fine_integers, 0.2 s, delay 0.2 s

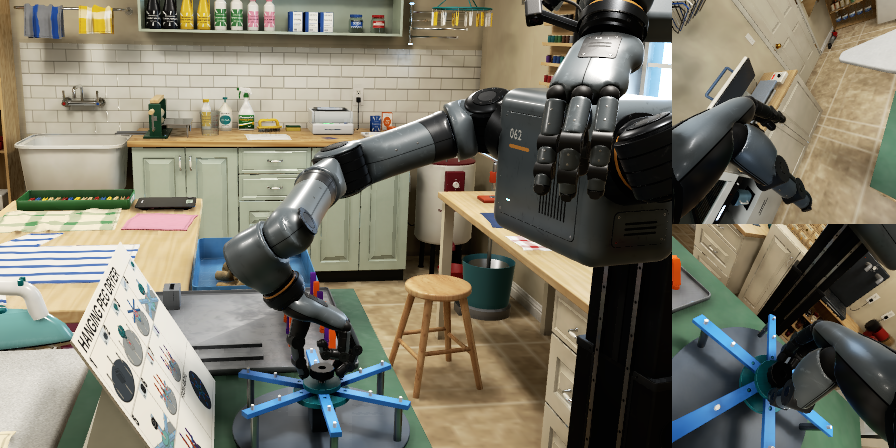R 475 -21 104, -1 2 -100, -100 5 1, 38, tips 16 19 124, 26 74 124, 6 74 124, -13 41 66. L 362 398 480, -1 0 -100, -73 -69 0, 96, tips 17 13 122, 29 -106 123, 6 -107 125, -18 -107 121. Base. Camera 808 1005 605, -31 -92 -24, -95 32 2
47461,-2064,10423,-21566,22724,334,3837,1644,1922,12358,2599,7381,12426,560,7439,12413,-1313,4051,6646,36201,39792,48036,28825,-12420,-80,9600,1692,1267,12195,2906,-10599,12348,560,-10691,12459,-1799,-10700,12100,0,0,0

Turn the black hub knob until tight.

47442,-2131,10418,-19672,24358,327,3008,1641,2275,12364,2583,7316,12434,560,6778,12417,-1331,4052,6578,36201,39729,48055,28831,-12422,-84,9600,1692,1268,12195,2906,-10598,12349,560,-10691,12459,-1799,-10700,12100,5,-3,2
